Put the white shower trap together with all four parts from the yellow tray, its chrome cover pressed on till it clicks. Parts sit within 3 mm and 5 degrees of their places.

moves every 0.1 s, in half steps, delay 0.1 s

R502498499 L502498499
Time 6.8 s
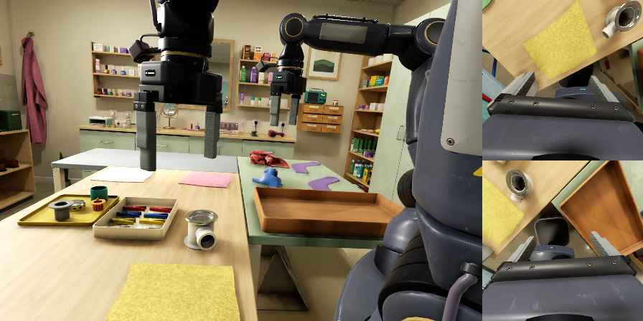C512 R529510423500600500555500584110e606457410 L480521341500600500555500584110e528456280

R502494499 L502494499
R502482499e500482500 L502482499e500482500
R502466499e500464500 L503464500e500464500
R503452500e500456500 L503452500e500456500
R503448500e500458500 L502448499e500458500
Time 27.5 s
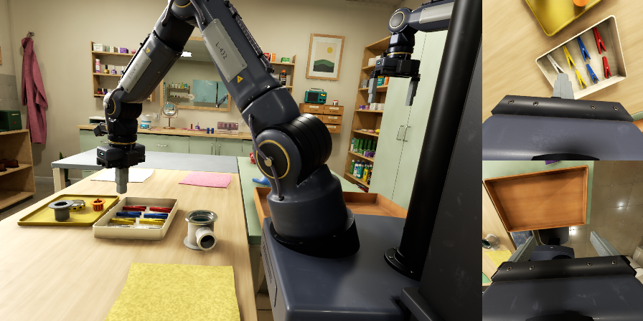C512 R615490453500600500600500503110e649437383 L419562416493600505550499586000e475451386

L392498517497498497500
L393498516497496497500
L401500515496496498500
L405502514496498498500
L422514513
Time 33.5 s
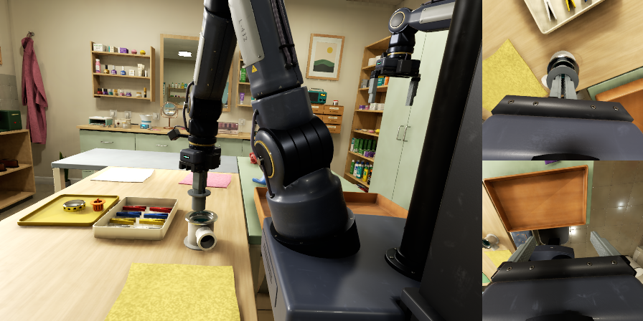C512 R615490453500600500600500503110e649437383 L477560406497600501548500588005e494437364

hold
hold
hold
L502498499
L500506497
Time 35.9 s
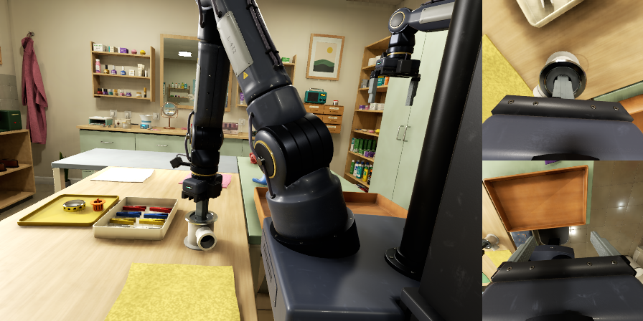C512 R615490453500600500600500503110e649437383 L478577406498600501548500588000e487443385

L500478497
L497454500
L484438506
L466434513500500500522
L438452523
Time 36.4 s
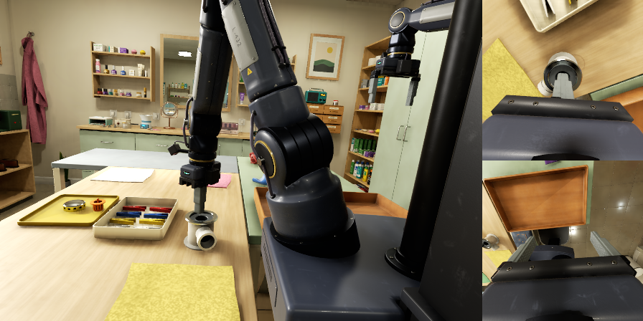C512 R615490453500600500600500503110e649437383 L476567407498600501548500588000e490439375

L416474534
L404492538
L400498539
L401500538500498500500
L400498539
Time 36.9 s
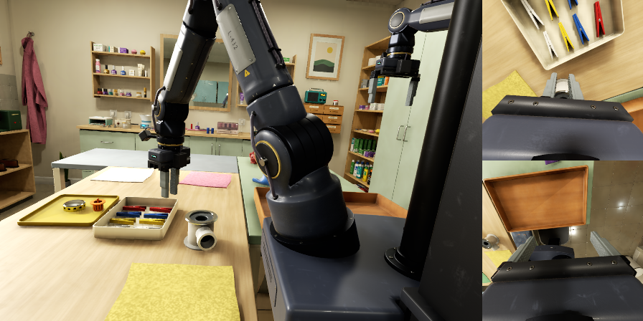C512 R615490453500600500600500503110e649437383 L452562417499600501548500588022e487442378

L399498538500500500500
L399500538
L401500538500500500500
L403498539
L400498539500500500500
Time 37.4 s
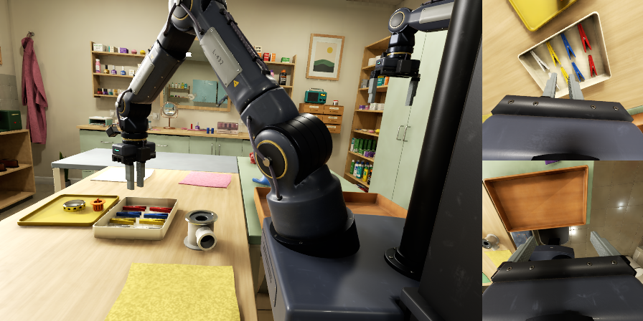C512 R615490453500600500600500503110e649437383 L424562428500600500547500588022e475453391

L400498539
L400502539
L403508539
L418526532
L438544526
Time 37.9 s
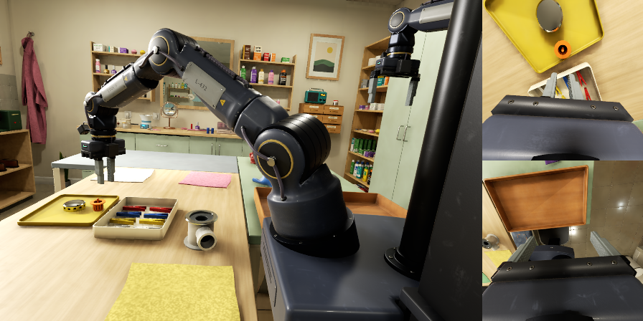C512 R615490453500600500600500503110e649437383 L397564439501600500548500588022e461474401

L465546514
L485540504
L496520501
hold
hold
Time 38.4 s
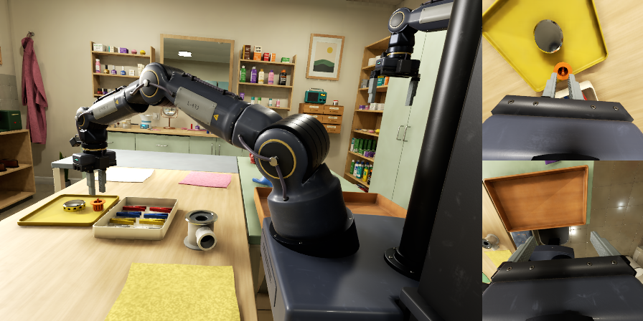C512 R615490453500600500600500503110e649437383 L390574442500600500548500588022e455490405

L502498499500500500500
hold
hold
hold
L503496497
L503504497
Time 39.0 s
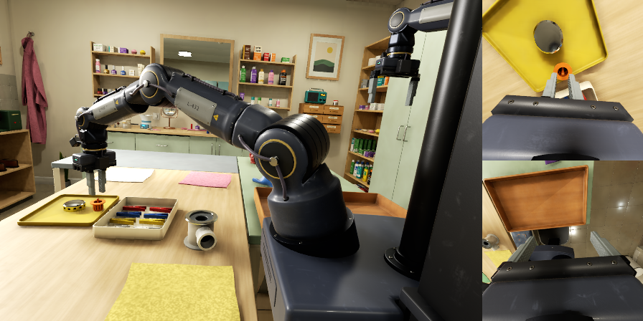C512 R615490453500600500600500503110e649437383 L390574442500600500548500588022e455491405

L503516497
L504526499
L503526500
L503520497500500500478
hold
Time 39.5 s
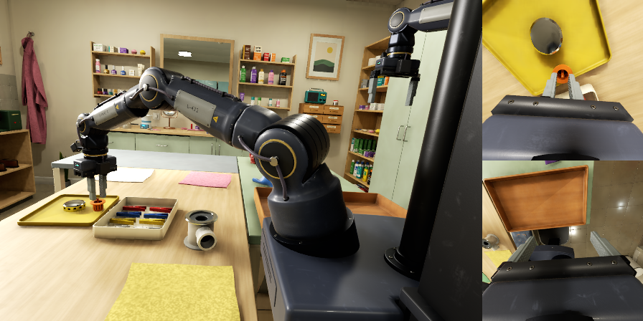C512 R615490453500600500600500503110e649437383 L391580442500600500548500588022e454493405

L502500499501500502500
hold
hold
hold
hold
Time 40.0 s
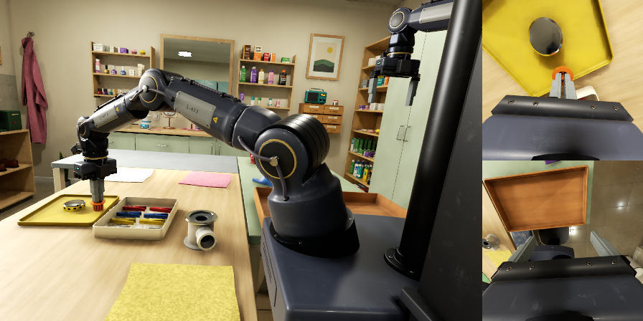C512 R615490453500600500600500503110e649437383 L390581442500600500548500588005e454493405

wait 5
L503496497
hold
hold
L502498499
L502494499
L503476497
L503452497
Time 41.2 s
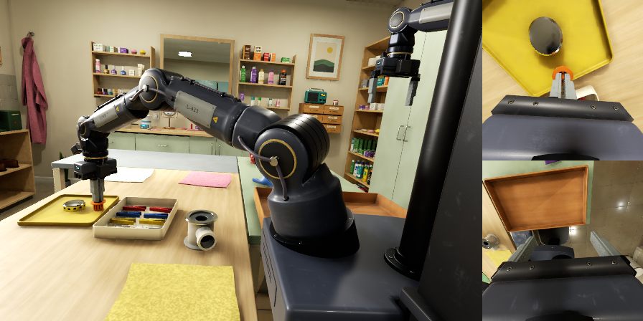C512 R615490453500600500600500503110e649437383 L390580442500600500548500588005e454493405

L509426495
L519412492
L544416481
L571434470
L590458461
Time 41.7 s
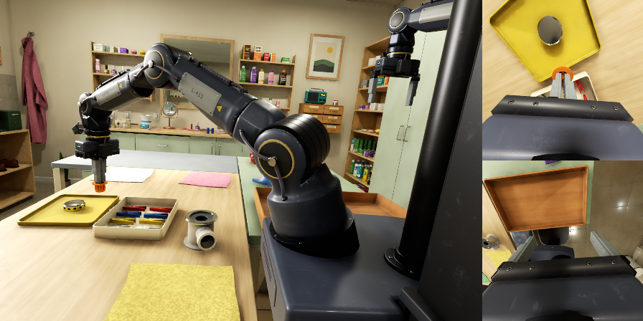C512 R615490453500600500600500503110e649437383 L395563440499600500547500588005e459477402

L596482459
L600494458
L602498460
L600498458
L602498457
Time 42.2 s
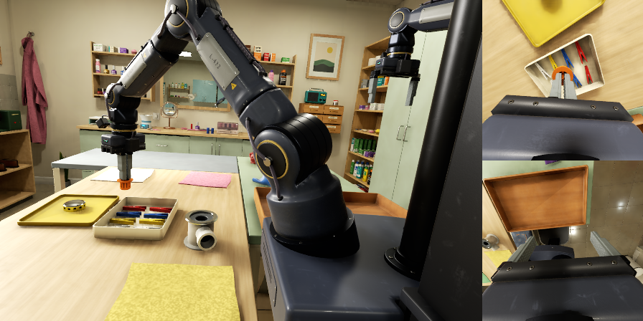C512 R615490453500600500600500503110e649437383 L420557429499600500548500588005e474454392

L602498457
L600498458
L599498459
L600498458
L600498458
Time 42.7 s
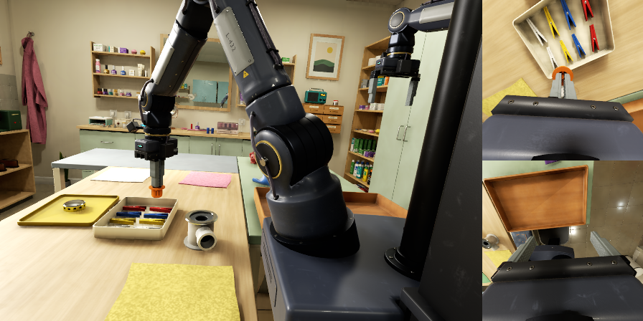C512 R615490453500600500600500503110e649437383 L448557418499600500547500588005e486442379

L600500458
L594502460
L587504464
L567510471
L540516482
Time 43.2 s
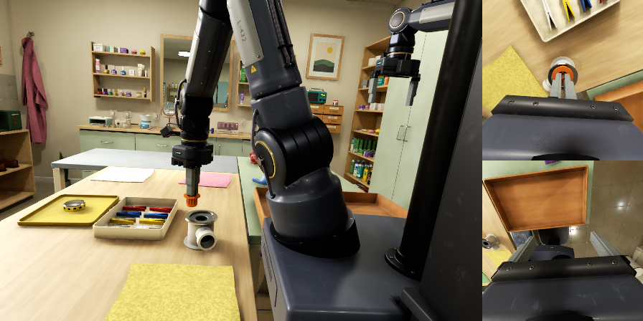C512 R615490453500600500600500503110e649437383 L474558408499600500548500588005e494437365

L519512492
hold
hold
L500498497
hold
L500500497
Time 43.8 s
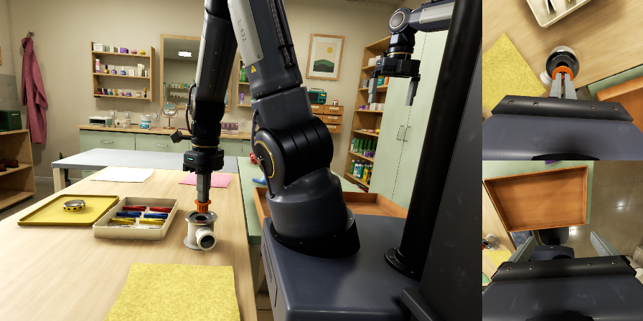C512 R615490453500600500600500503110e649437383 L479560406500600500548500588005e494437364

L499500498
hold
hold
hold
L500512497
L499524498
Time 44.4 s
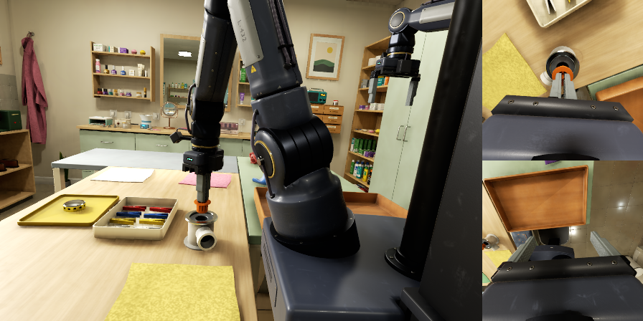C512 R615490453500600500600500503110e649437383 L479560406500600500548500588005e494437364

L499526498
L500520497
L500520497
L502520499
L502522499
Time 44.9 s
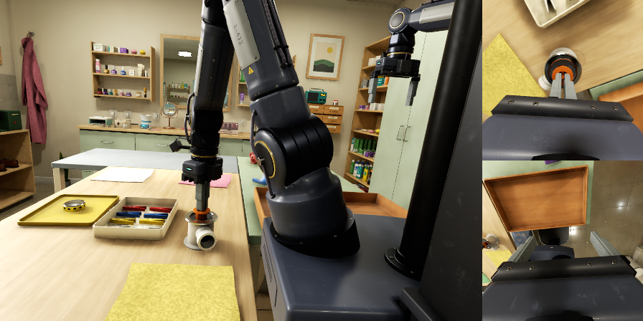C512 R615490453500600500600500503110e649437383 L478567406500600500548500588005e491438372

L500522497500500500515
L500514497
L500506497
hold
L502500499
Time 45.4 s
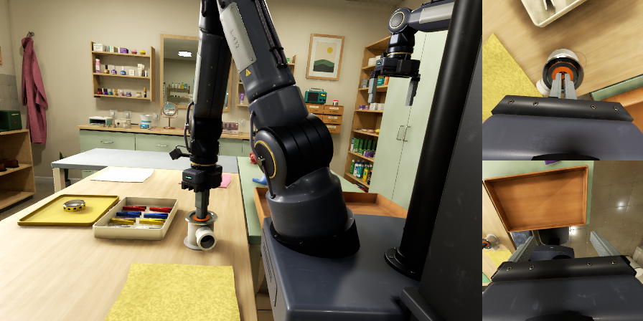C512 R615490453500600500600500503110e649437383 L478571406500600500548500588009e489440378

hold
hold
hold
hold
L499476498
L488456502500500500540
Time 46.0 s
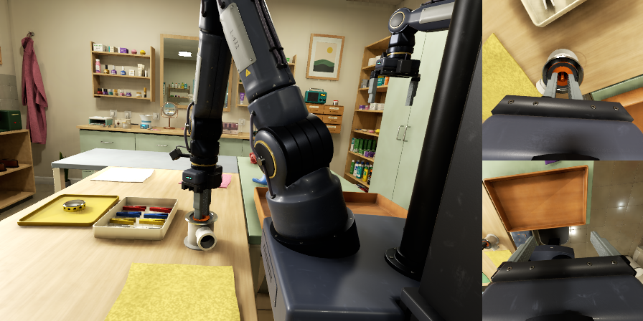C512 R615490453500600500600500503110e649437383 L479571406500600500548500588020e489440378

L459456511500500500540
L428466523500500500540
L406480531501500502540
L399492532504500505540
L395498533504500507536
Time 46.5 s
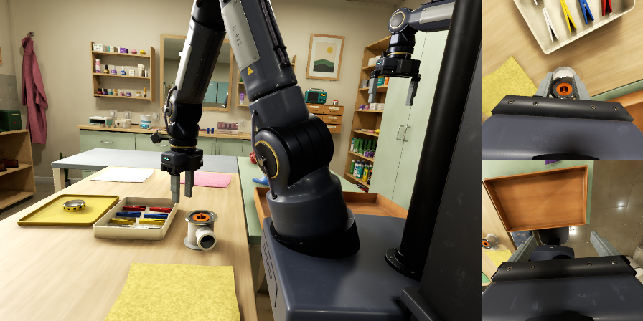C512 R615490453500600500600500503110e649437383 L461562411499600501547500588047e490439373

L395500533504500507500
L392498533504500507500
L392498533504500507500e457534530
L395498533504500507500
L395498533504500507500
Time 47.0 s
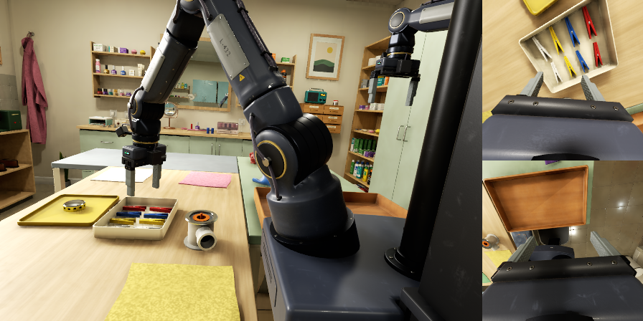C512 R615490453500600500600500503110e649437383 L432562421493600503547500588076e480446384

L395498536504500507500
L393498534504500507500
L398498533505500506500
L395498533505500506500
L395498533504500507500
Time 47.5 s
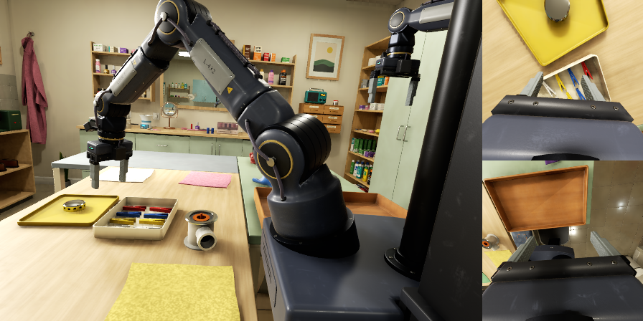C512 R615490453500600500600500503110e649437383 L403562431488599507548500588076e468460392

L398500533504500507500
L400508534504500507500
L403522531504500507500
L430546522
L453564516
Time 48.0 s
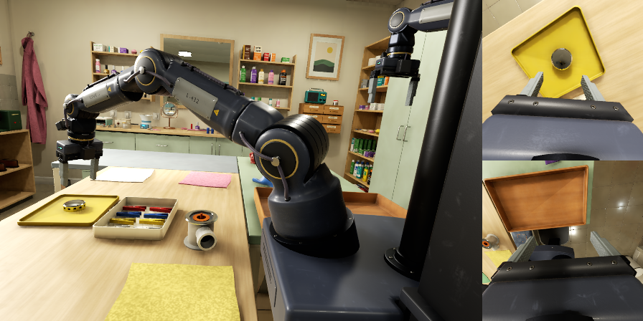C512 R615490453500600500600500503110e649437383 L376566440483598509548500588076e454484399

L475560508
L491546502
L499522498
hold
hold
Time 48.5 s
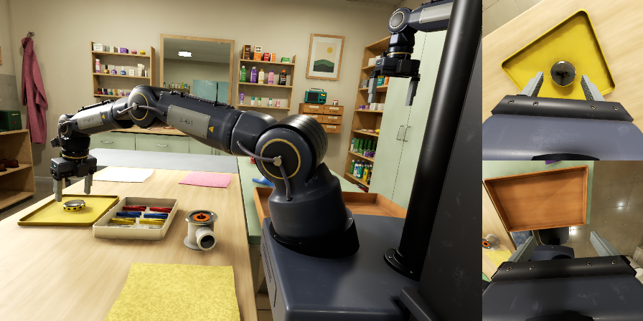C512 R615490453500600500600500503110e649437383 L371579441483598509548500588076e450503401

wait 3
L503496500
hold
L504496499
hold
hold
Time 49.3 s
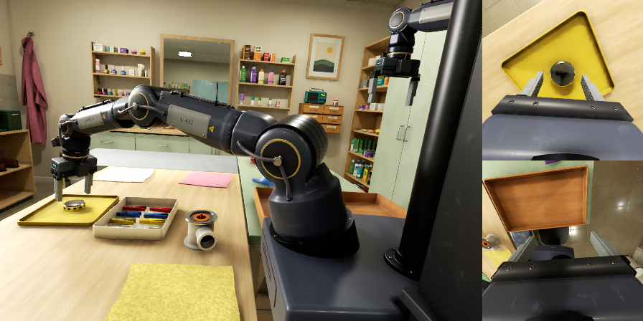C512 R615490453500600500600500503110e649437383 L371578442483598509548500588076e450502401

L502512499501500502500
L502528499
L502532499
L502528499500500500469
L502514499
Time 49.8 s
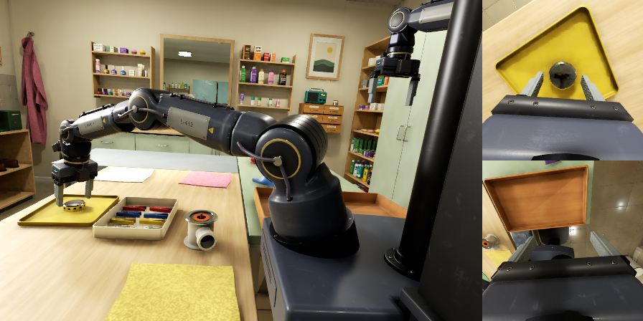C512 R615490453500600500600500503110e649437383 L371583442482598510548500588076e449505402

L503506497
hold
hold
hold
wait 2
L502474499
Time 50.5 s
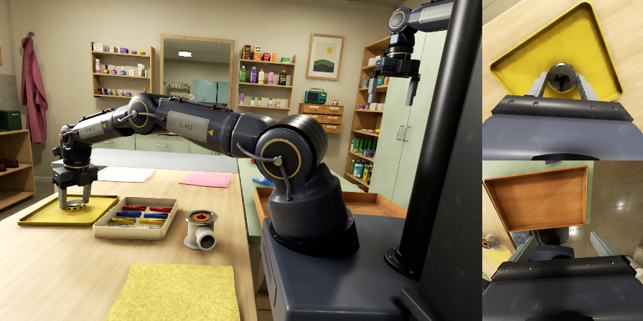C512 R615490453500600500600500503110e649437383 L371586442482598510548500588059e449507402

L503448497
L512420495
L522404492
L546410483
L569434476
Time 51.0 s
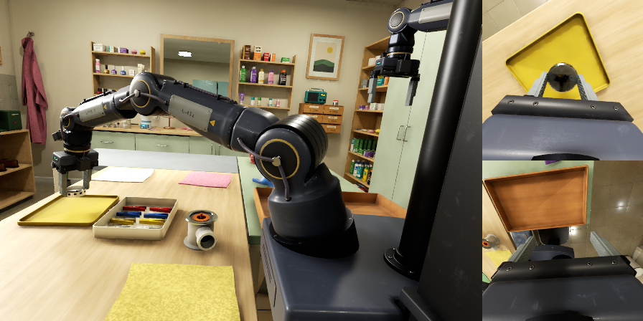C512 R615490453500600500600500503110e649437383 L373571441482598510548500588059e452493400

L587458470
L603478464
L611494462
L610498463
L609500462
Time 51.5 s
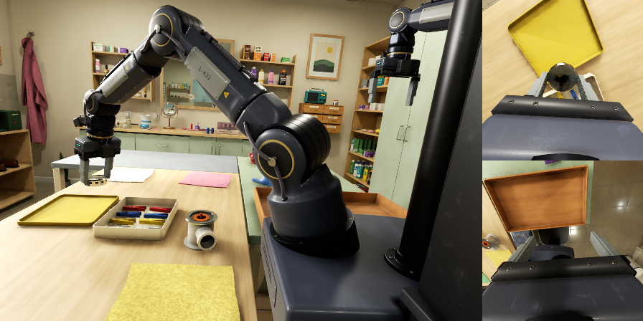C512 R615490453500600500600500503110e649437383 L397561433481598510548500588059e466463393

L609498462
L609498462
L611500462
L607500463
L605498464
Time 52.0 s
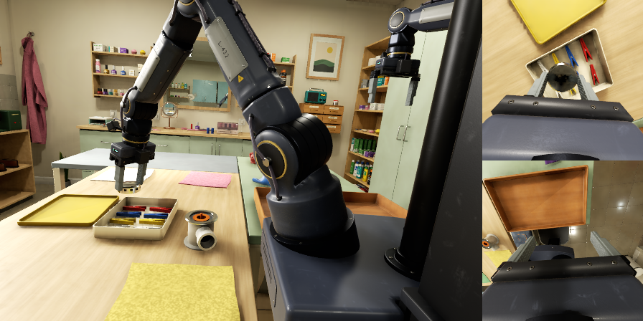C512 R615490453500600500600500503110e649437383 L426561423482598510548500588059e480447384

L609498462
L607498463
L607498463
L604500463
L603502464
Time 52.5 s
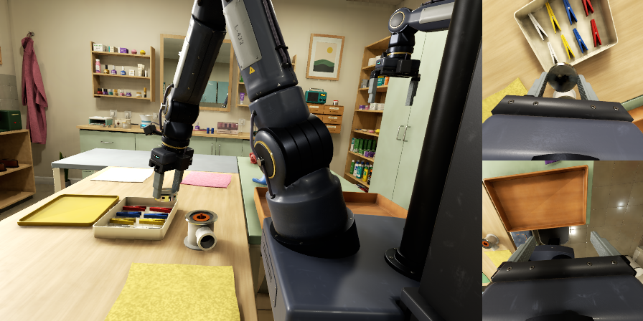C512 R615490453500600500600500503110e649437383 L455561414482598510548500588059e492438372

L597504466
L578510472
L550516482
L526514491
hold
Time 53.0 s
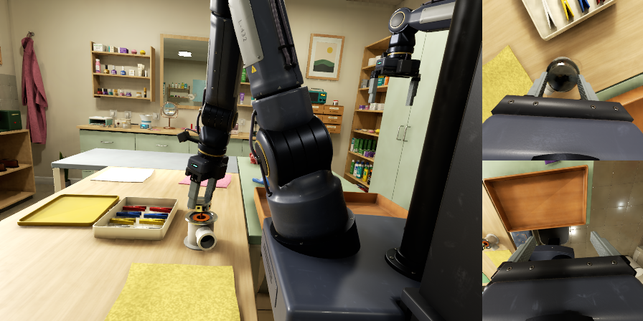C512 R615490453500600500600500503110e649437383 L478563406482598510548500588059e495437364

hold
L500498497
hold
L499510498
L499524498
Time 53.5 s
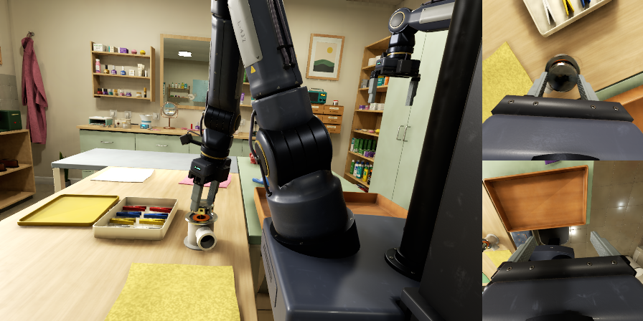C512 R615490453500600500600500503110e649437383 L479564406482598510548500588059e495437365

L499526498
L500518497
L500514497
L502510499
L502508499
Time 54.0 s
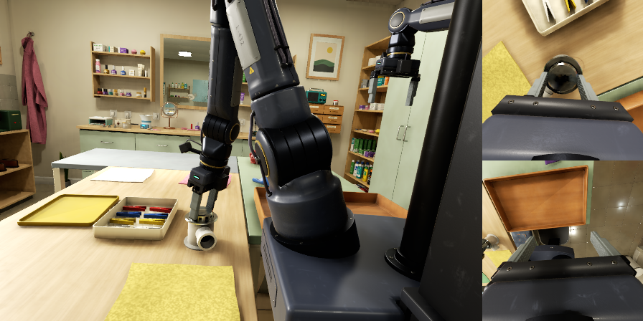C512 R615490453500600500600500503110e649437383 L478570406482598510548500588059e493438375

L499510498
L499512498
L499514498
hold
hold
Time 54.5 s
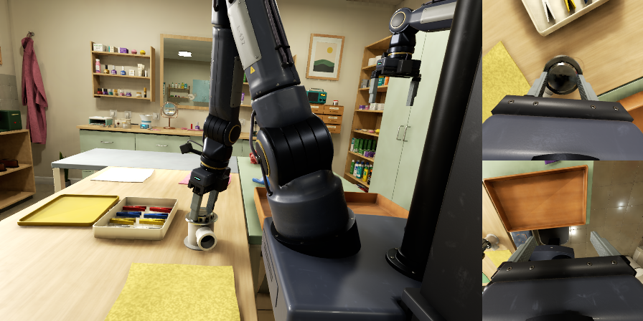C512 R616490453500600500600500503110e649437383 L478570406481598510548500588059e493438376

L499512498499500498500
hold
hold
L499508498
L500504497
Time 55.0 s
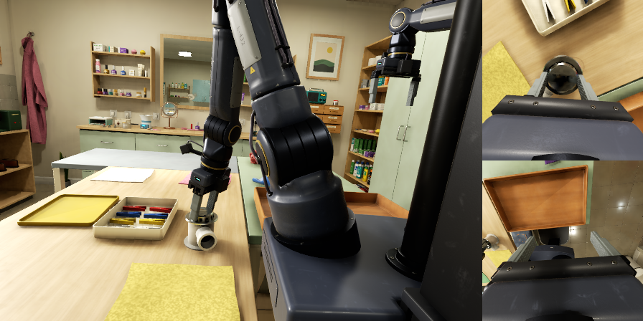C512 R616490453500600500600500503110e649437383 L478570406481598510547500588059e493438377

L502498499
L502494499
hold
hold
hold
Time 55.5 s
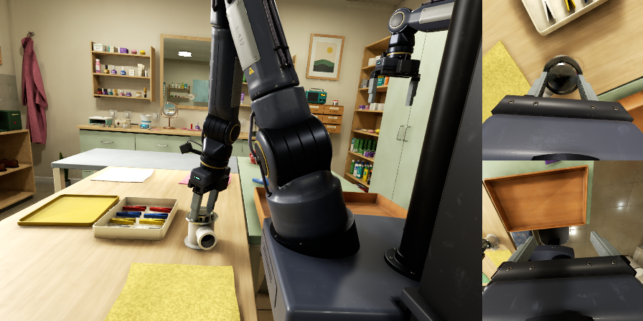C512 R615490453500600500600500503110e649437383 L479570406482598510547500588059e493438375

L500500497
L500502497500500500521
hold
hold
hold
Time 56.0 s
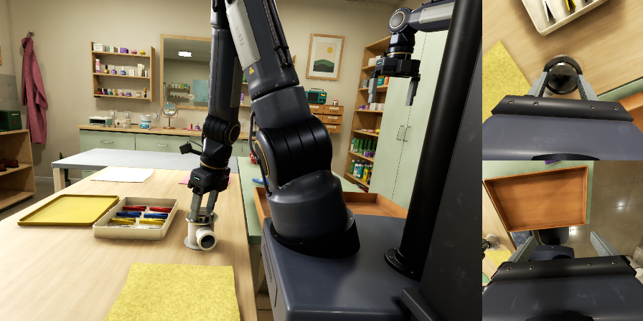C512 R615490453500600500600500503110e649437383 L478570406482598510547500588062e493438376

hold
hold
L500496497
L499482498
L499462498
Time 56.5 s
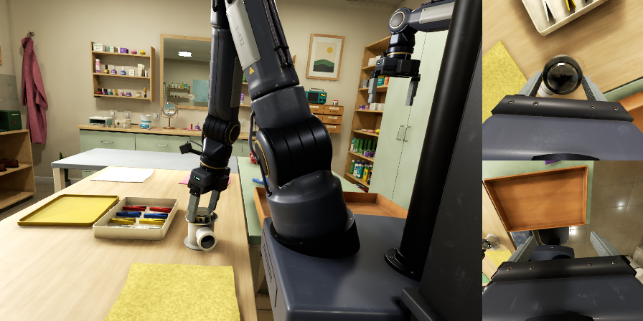C512 R615490453500600500600500503110e649437383 L478570406482598510548500588080e493438375

L500436497
L502418499
L502416499
L502420499
L502436499
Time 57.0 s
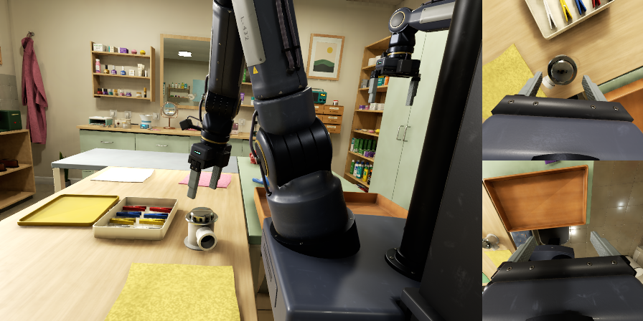C512 R615490453500600500600500503110e649437383 L478553406482598510547500588080e497437348

L502458499
L500480500
hold
hold
hold
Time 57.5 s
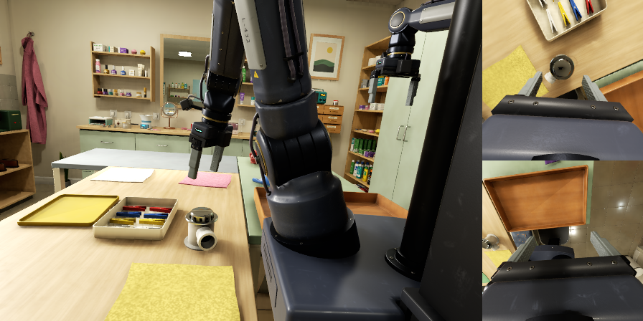C512 R615490453500600500600500503110e649437383 L479543406482598510548500588080e498440337

L500498497
hold
hold
hold
hold
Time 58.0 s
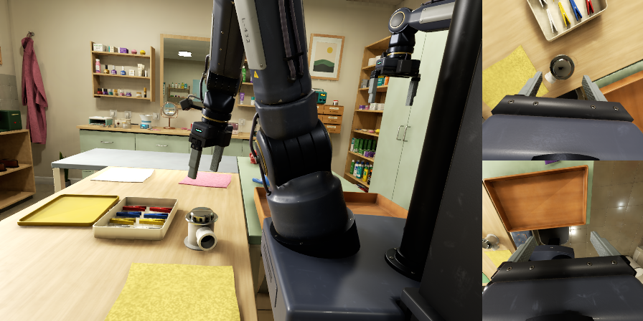C512 R615490453500600500600500503110e649437383 L478542406482598510548500588080e498440337

hold
hold
hold
hold
hold
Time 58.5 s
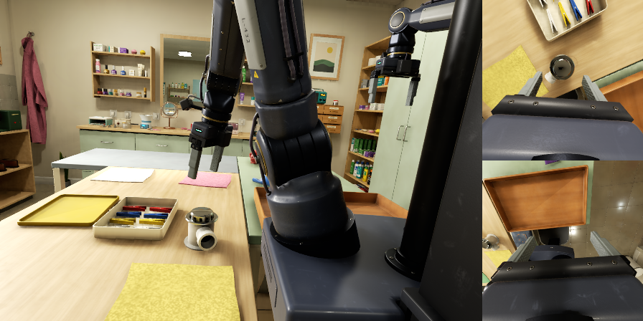C512 R615490453500600500600500503110e649437383 L478542406482598510547500588080e498440337

done
